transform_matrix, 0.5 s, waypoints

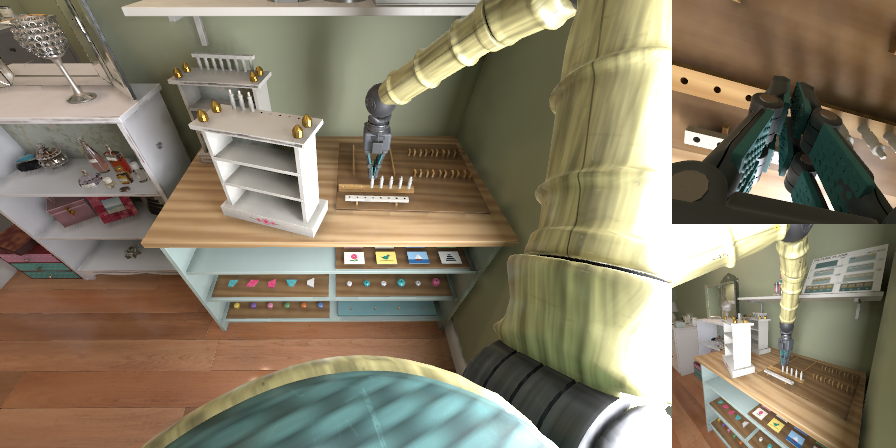R 759 -460 78, 0 0 -100, -45 -89 0, 4. Base. Camera 123 -34 614, 63 -28 -73, -42 -91 0
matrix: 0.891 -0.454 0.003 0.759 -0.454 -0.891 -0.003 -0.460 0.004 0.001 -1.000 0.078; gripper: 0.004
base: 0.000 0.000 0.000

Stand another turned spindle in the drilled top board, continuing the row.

matrix: 0.895 -0.447 -0.003 0.759 -0.447 -0.895 0.000 -0.460 -0.002 0.001 -1.000 0.125; gripper: 0.000
base: 0.000 0.000 0.001
